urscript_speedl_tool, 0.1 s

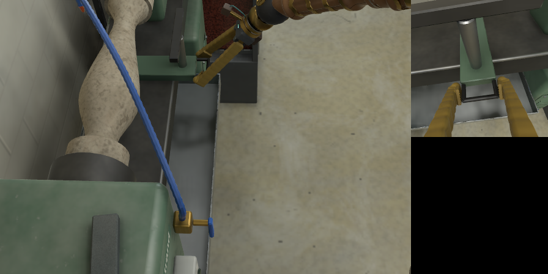R -93 1267 1126, -65 76 4, 7 1 100, 82. Camera 2126, -5 82 56, 100 7 0

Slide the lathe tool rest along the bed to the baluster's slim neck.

speedl(in_tool([0.000, 0.000, 0.000, 0.00, 0.00, 0.00]), a=5)
rq_move(71)
